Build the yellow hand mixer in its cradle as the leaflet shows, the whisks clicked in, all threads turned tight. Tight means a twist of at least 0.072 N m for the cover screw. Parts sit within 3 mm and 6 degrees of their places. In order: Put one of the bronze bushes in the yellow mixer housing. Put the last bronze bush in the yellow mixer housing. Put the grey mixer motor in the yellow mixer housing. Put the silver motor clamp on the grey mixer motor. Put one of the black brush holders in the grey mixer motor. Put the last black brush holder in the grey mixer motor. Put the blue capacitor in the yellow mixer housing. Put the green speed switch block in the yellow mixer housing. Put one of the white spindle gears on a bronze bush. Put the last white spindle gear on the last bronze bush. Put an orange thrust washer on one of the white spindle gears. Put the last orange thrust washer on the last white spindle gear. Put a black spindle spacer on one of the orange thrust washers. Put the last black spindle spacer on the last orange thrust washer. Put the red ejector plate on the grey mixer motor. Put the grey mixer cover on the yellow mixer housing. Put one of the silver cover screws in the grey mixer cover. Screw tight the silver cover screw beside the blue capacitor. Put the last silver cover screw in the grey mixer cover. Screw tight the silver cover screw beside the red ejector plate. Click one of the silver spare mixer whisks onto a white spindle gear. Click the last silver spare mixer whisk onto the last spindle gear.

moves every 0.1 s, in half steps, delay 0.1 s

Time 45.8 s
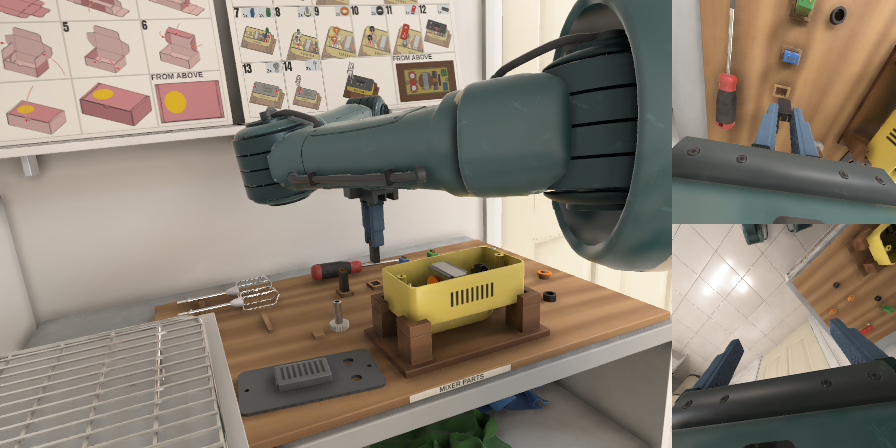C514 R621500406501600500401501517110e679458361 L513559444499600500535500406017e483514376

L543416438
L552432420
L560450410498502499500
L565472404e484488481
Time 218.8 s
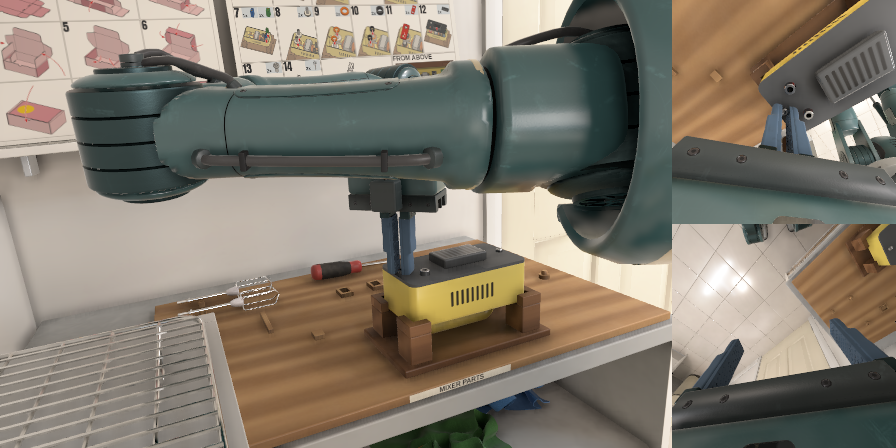C514 R621500406501600500401501517110e680457361 L517555390500600500582500442007e465504335

L499500502501620498500
L499500502500620500500
L499500502500618500500
L501500503500618500500
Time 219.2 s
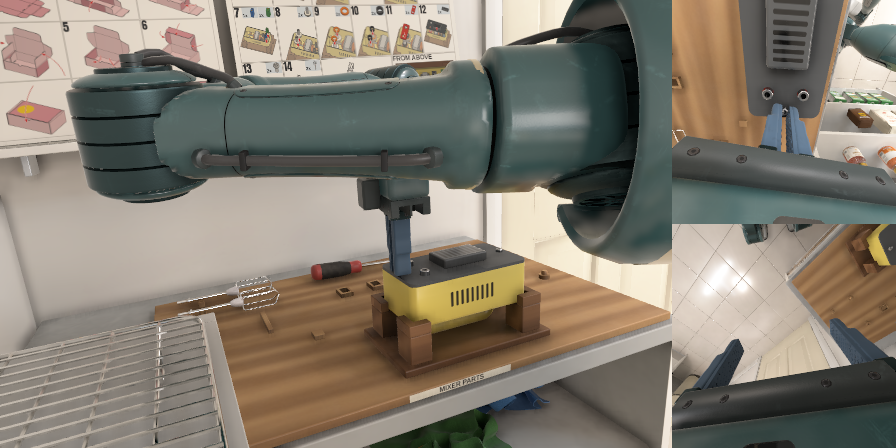C514 R621500406501600500401501517110e680457361 L516555390500600500506500400007e465504335

L502500501500620500500
L502500501500620500500
L502500501500620500500
L502500501500620500500
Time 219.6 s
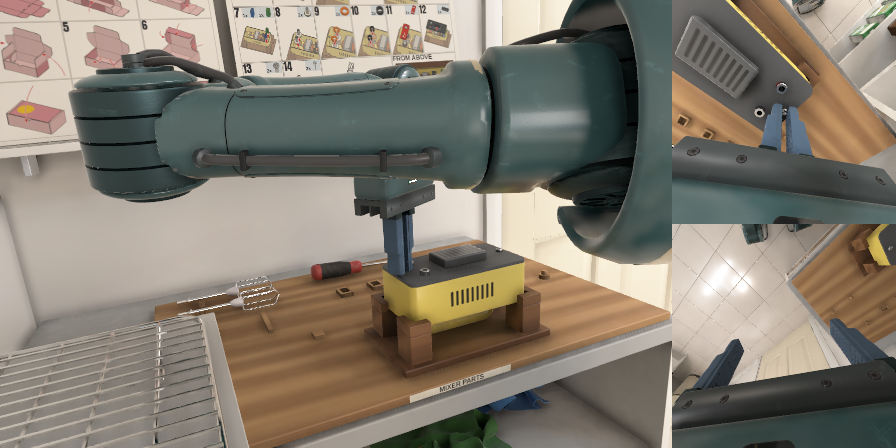C514 R621500406501600500401501517110e680457361 L517555391500600500426500433007e466504335

L502500501500620500500e497508503
L503500499500620500500
L503500499500620500500
L503500499500612500500
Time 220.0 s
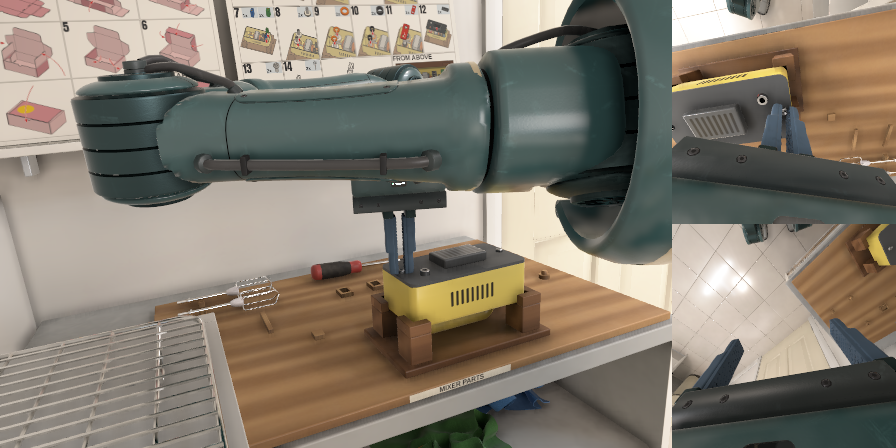C514 R621500406501600500401501517110e680457361 L517555391499600500401499516007e466505336

L501500498500572500500
hold
hold
hold
